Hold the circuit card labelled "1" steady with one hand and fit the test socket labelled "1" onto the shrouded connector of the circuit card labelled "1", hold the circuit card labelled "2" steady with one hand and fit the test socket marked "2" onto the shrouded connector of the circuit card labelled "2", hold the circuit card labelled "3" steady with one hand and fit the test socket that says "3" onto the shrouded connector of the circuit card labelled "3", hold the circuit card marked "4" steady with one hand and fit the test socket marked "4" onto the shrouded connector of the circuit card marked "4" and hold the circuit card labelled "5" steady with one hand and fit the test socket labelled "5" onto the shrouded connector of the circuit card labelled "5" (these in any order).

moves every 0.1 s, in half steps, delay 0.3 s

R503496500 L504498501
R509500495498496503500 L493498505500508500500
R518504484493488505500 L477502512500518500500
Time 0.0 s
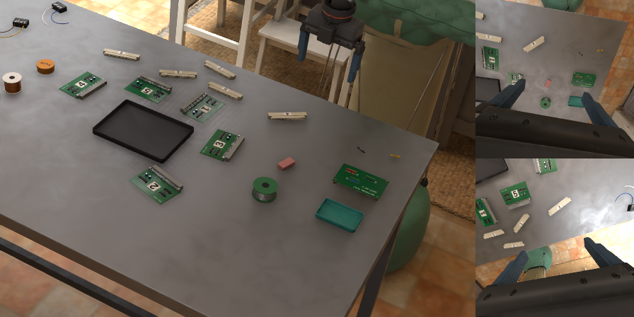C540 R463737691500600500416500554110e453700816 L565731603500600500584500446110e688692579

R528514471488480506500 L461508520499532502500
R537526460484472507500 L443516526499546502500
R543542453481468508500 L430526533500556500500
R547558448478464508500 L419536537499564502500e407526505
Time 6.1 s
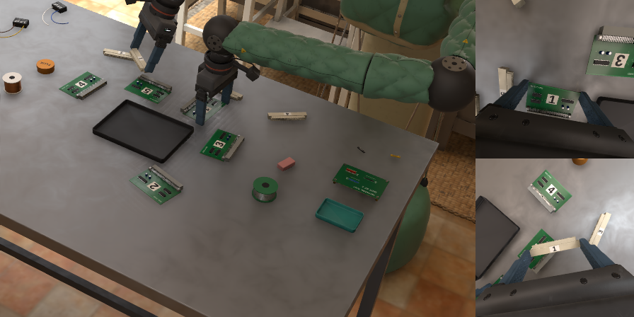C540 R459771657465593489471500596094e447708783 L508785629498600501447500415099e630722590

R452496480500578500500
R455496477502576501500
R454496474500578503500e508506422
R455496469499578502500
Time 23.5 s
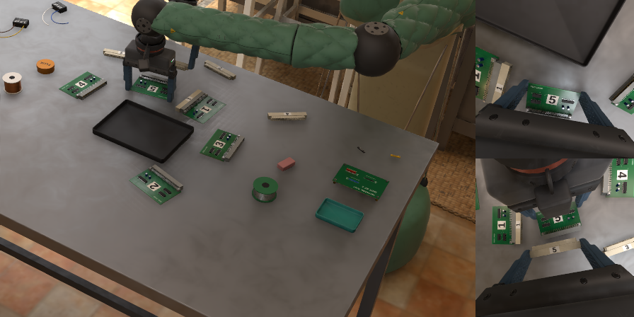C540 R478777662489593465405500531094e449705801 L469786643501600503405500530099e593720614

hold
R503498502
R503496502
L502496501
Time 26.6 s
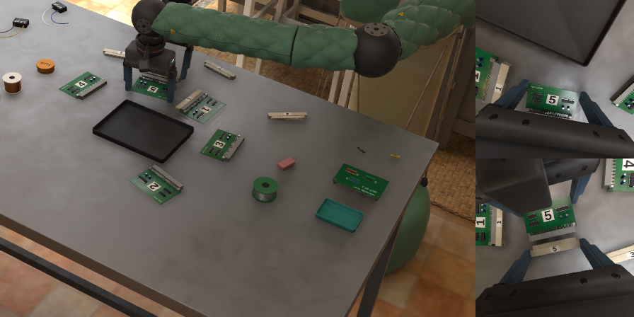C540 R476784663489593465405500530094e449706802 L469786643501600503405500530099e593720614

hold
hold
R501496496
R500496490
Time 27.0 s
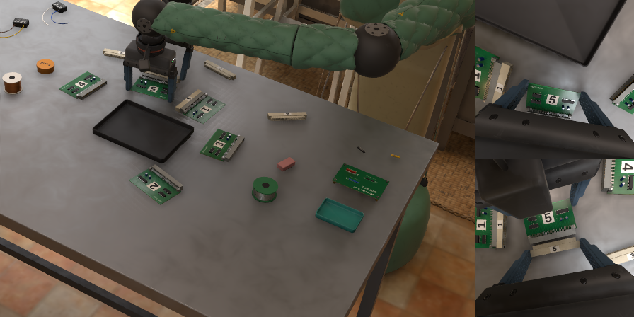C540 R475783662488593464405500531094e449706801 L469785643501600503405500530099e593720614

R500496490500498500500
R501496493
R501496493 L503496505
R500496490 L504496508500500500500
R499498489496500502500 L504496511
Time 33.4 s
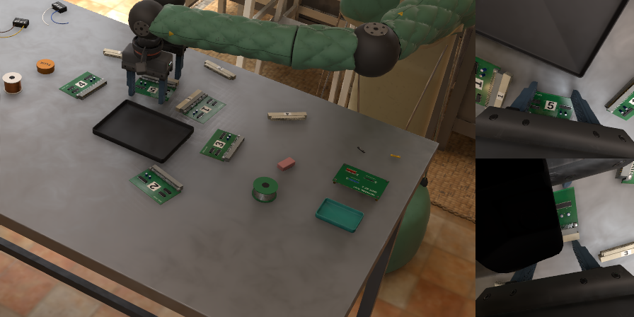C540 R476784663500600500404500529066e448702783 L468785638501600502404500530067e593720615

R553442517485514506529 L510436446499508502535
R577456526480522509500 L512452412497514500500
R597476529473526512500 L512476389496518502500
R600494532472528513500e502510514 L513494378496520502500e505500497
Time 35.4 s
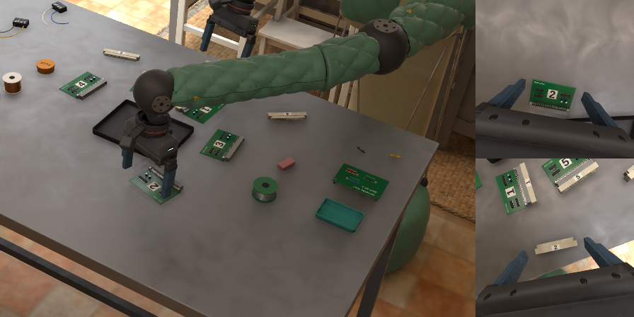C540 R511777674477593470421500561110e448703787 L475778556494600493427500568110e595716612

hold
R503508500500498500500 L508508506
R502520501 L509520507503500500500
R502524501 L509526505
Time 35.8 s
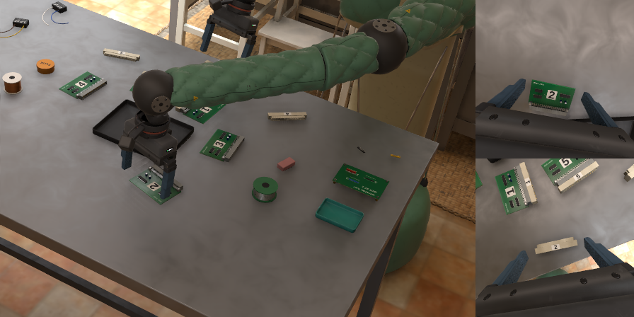C540 R511777674477593470421500561110e448703787 L475779556494600493427500568110e595716612

R503524502 L506524505501500498500
R504518501 L506516505
R504508501 L506506505
R504502501
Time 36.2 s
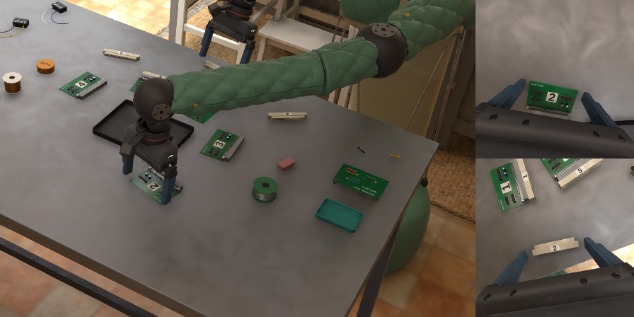C540 R511783674478593470420500560110e448705787 L475784557495600494427500568110e595719613

hold
hold
hold
R502496501500498500470 L506498502500500500470
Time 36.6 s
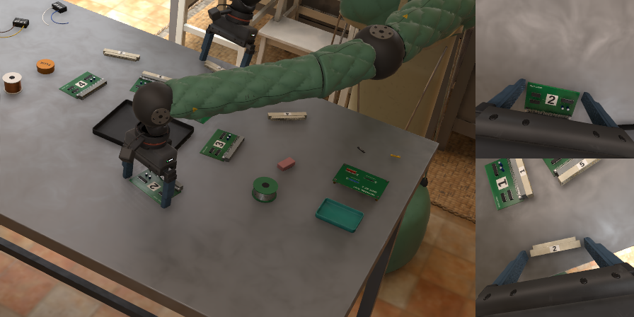C540 R512784674478593470420500560110e448706786 L476786557495600494427500568110e595720613

hold
hold
hold
R503494500 L507492503
R504478498 L507476503e472488526
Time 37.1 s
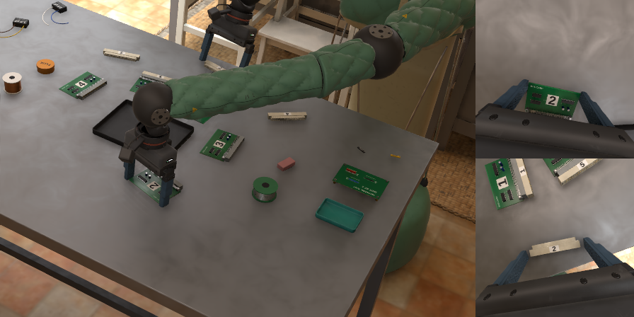C540 R511784674478593470420500560094e448706787 L476786557495600495427500568099e594720613

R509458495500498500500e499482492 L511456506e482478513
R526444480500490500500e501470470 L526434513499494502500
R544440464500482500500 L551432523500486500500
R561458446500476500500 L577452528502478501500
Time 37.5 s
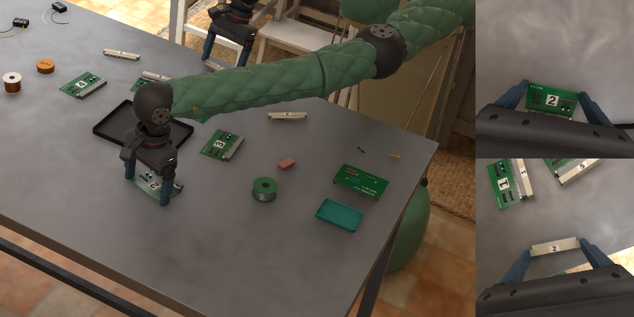C540 R512780673478593470419500559094e448704786 L476781557495600494427500568099e596716611

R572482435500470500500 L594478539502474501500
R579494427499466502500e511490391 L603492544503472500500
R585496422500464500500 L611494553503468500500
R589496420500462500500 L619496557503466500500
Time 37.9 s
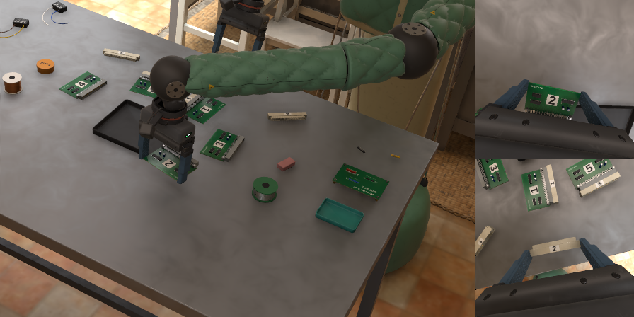C540 R522771664483593467411500546094e448698770 L489772562495600492419500558099e619711595

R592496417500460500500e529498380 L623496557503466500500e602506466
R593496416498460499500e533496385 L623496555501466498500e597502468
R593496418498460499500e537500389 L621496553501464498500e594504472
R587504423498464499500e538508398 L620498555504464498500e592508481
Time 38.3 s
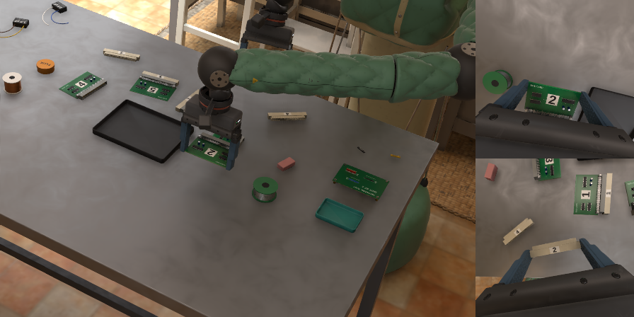C540 R543771644494593464401500516094e453696744 L516771575496600492406499534099e645710584

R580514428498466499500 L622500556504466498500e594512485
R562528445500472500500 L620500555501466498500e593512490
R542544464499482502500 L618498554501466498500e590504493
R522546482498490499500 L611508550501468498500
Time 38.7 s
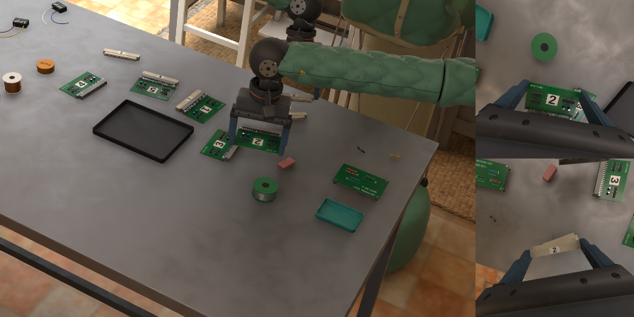C540 R560772628504593463400500491094e461695721 L539771585498600492401499512099e669710579

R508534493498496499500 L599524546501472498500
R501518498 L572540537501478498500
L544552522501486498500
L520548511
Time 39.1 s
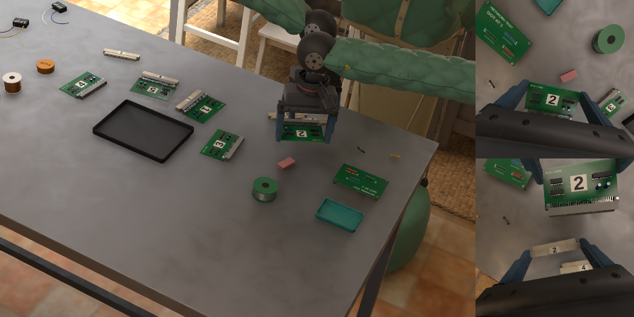C540 R568781621508593464402500479094e465701713 L564773595500600491401499487099e690711578

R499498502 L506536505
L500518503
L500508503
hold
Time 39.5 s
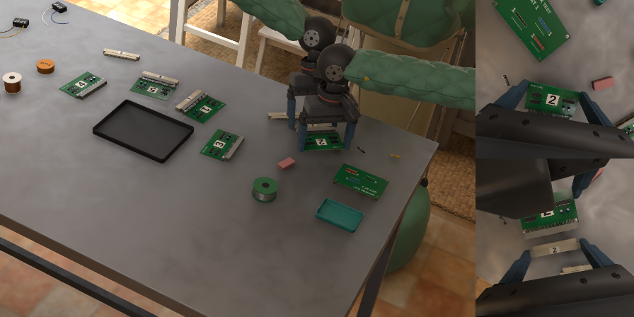C540 R568783620508593463402500479094e465702713 L573783599502600492402500479099e694717578

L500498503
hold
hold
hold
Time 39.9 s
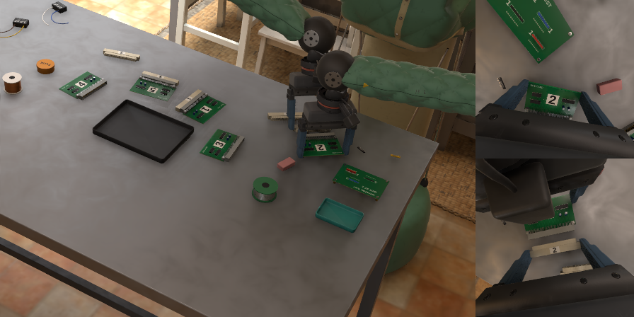C540 R568783621508593463402500479094e465702713 L573786599502600492402500479099e694717578

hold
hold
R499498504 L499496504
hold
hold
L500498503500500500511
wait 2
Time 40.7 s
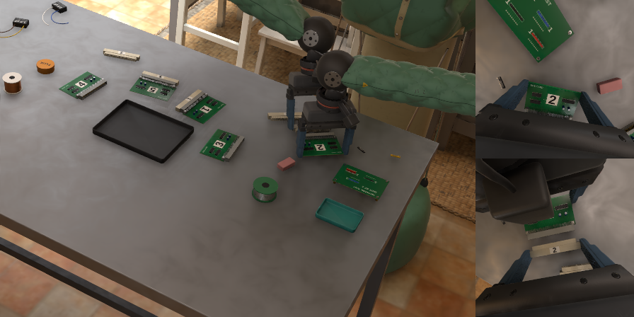C540 R568784621508593463402500479094e464702713 L572785599502600492402500479099e694717578

hold
hold
hold
hold
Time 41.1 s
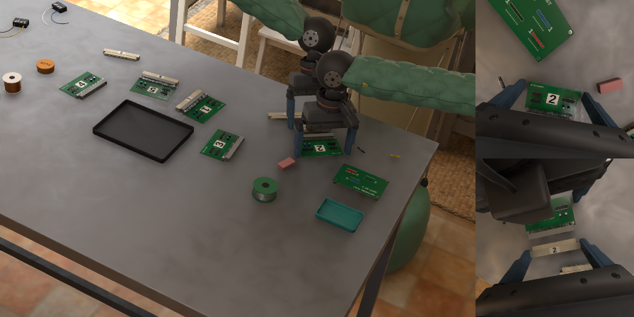C540 R568784621508593463402500479094e464702713 L572786599502600492402500479110e694718578

hold
L500498500506500502500
L500498500510500503500
L500498500513500503500
L500498500513500503500e502508501
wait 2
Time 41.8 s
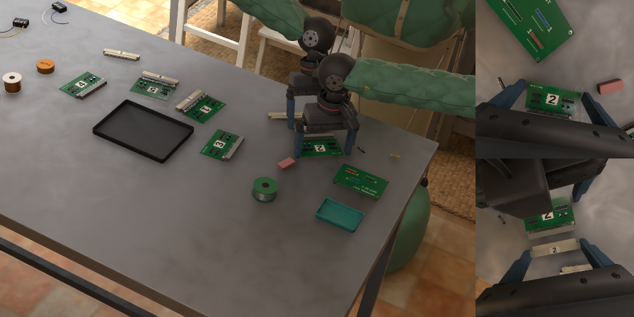C540 R568784621508593463402500479094e464702713 L572786599500600499402500479110e696719579

hold
hold
L500496503500502500470
hold
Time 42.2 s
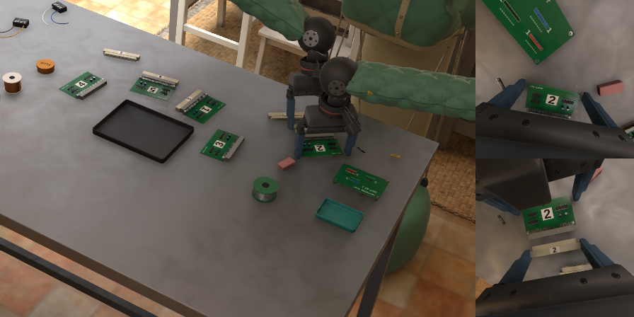C540 R568784621508593463402500479094e464702713 L572786599500600502402500479110e697719579

hold
hold
hold
R502498497
R503498493500502500500
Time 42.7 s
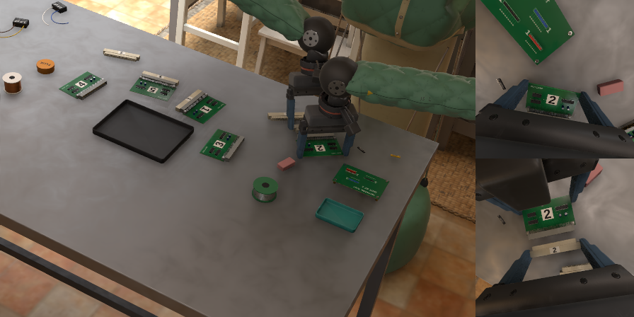C540 R568784621508593463402500479094e464702713 L572786599500600502402500480099e697719579

R502498494
hold
hold
hold
R502500494
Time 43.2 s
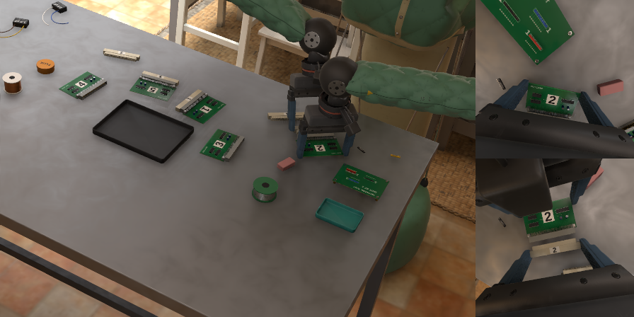C540 R568784619508593464402500479094e465702712 L572786599500600502402500480099e697719579

R504504488
R504502488 L499498502
R503498493
R502498494 L499498507
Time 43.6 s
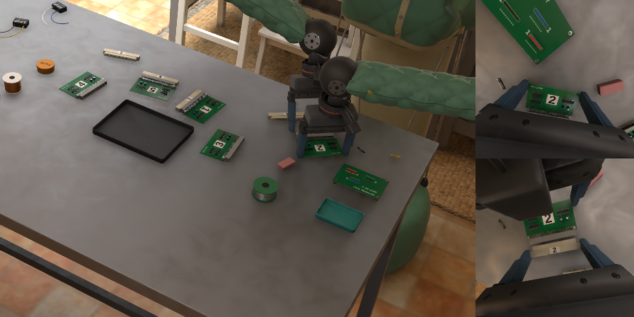C540 R568784618508593464402500479094e466703710 L572786599500600502402500480099e697719579

R502500494497500500500 L500498510
R502500491 L497498513
R503500490496500499500
R501500493 L498500512
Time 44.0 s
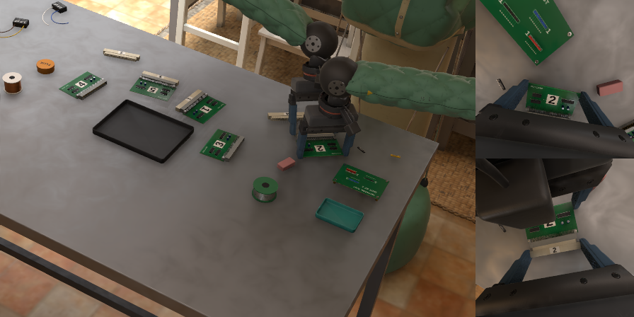C540 R569784617508593464402500479094e466703709 L572785599500600501402500480099e697719579

R500498497497502500500 L498500509
R501498498 L499500507
hold
hold
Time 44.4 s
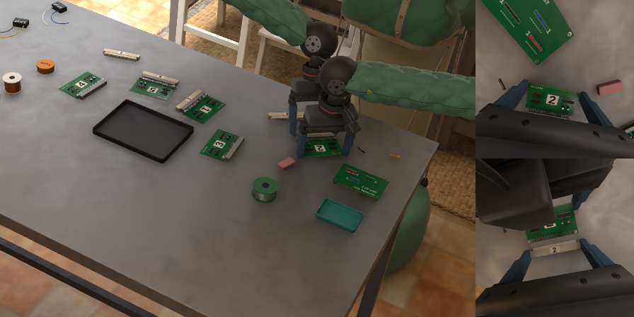C540 R569784616508593464402500479094e466703709 L572786599500600501402500480099e697719579

R500498500498500499516 L499498507502498501511
hold
hold
L500498503500500500500
R499498504504502501500 L500498500
